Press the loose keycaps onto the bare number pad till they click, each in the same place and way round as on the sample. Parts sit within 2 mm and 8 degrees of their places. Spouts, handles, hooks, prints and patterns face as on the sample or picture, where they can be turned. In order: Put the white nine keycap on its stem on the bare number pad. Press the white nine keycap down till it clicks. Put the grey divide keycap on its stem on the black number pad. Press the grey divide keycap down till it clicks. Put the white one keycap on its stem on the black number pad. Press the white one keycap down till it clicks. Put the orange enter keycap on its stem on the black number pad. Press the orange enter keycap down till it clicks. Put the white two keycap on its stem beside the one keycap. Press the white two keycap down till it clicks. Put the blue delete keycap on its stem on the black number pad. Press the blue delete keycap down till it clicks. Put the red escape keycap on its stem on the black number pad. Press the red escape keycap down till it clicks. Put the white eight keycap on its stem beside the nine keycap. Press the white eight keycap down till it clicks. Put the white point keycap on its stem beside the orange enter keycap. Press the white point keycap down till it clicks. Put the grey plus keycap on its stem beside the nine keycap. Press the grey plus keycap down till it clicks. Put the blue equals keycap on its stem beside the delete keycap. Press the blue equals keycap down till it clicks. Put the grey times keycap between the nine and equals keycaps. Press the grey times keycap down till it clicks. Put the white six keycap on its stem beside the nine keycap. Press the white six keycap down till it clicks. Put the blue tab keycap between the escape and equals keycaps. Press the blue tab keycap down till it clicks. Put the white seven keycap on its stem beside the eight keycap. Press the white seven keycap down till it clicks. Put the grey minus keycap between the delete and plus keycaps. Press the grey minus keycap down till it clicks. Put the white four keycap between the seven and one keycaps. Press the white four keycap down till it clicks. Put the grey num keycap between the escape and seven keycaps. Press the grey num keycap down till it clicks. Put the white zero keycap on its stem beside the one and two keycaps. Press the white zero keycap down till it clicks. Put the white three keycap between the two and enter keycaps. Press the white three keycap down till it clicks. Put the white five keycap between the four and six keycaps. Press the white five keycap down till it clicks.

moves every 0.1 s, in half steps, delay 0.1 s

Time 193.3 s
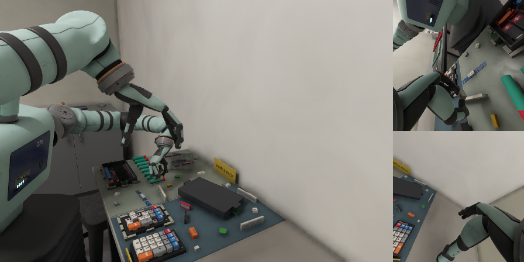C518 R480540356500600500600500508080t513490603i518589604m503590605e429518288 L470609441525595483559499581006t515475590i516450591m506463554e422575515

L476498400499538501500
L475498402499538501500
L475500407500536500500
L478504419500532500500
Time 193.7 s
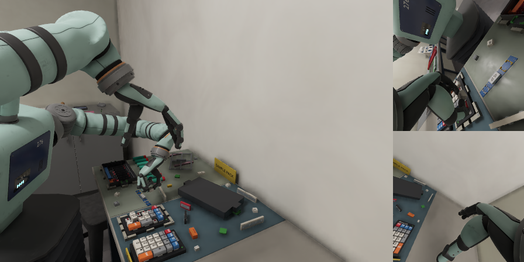C518 R480540356500600500600500508080t513490603i518589604m503590605e429518288 L464610419519595476580499560006t515475590i516450591m506463554e436578500

L484514441499524499500
L488522464499514499500
L492524485500506500500
L497522497
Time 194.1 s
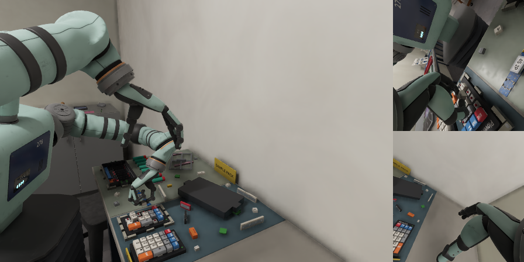C518 R480540356500600500600500508080t513490603i518589604m503590605e429518288 L462614409515595474587499549006t515475590i516450591m506463554e440581491

L497514500
L499504501
L499500501
Lt502496498i500503499
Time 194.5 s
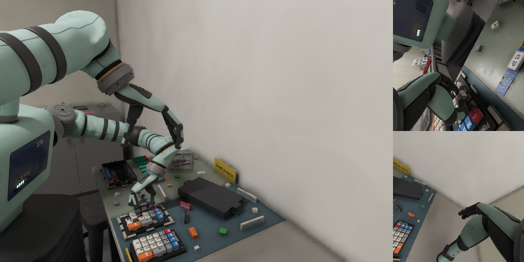C518 R480540356500600500600500508080t513490603i518589604m503590605e429518288 L462617409515595474587499549006t515475590i516450591m506463554e440583491

hold
hold
hold
hold
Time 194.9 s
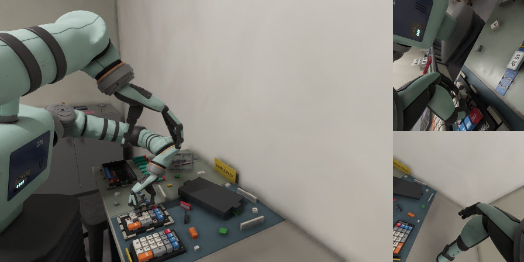C518 R480540356500600500600500508080t513490603i518589604m503590605e429518288 L462617409515595474587499549006t516474590i515450592m506463554e440583491

L497498503
hold
hold
hold
L497496500497502500500
